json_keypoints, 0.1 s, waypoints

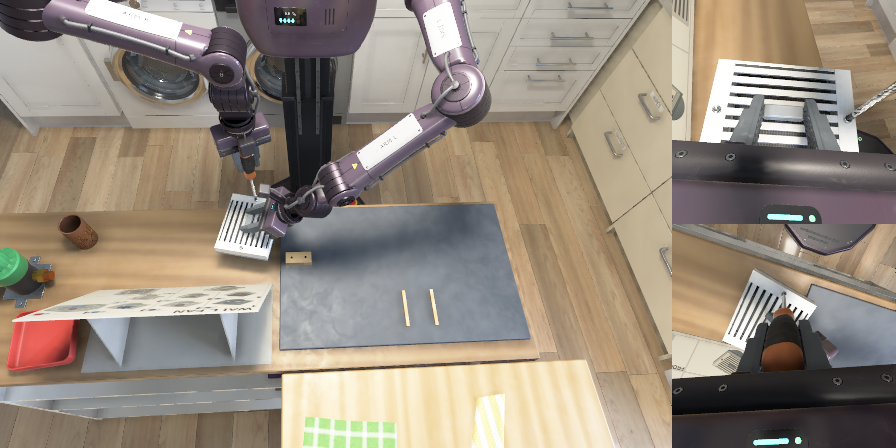R 330 -143 237, 0 0 -100, -37 93 0, 29. L 400 -156 103, -17 -75 -63, -98 22 0, 39. Base. Camera 916 -11 1000, -48 6 -87, 6 100 4
{"right": {"points": [329.5, -142.8, 356.8, 338.7, -165.9, 236.9, 320.5, -120.6, 236.7]}, "left": {"points": [421.1, -65.2, 178.8, 371.6, -149.1, 102.7, 429.3, -162.2, 102.7]}, "base": [0.0, 0.0, 0.000]}

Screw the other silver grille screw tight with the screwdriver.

{"right": {"points": [329.6, -143.5, 354.2, 334.0, -153.0, 234.2, 325.4, -134.8, 234.1]}, "left": {"points": [418.3, -64.8, 176.2, 375.6, -150.4, 99.5, 424.2, -160.4, 99.7]}, "base": [-0.1, 0.0, 0.000]}
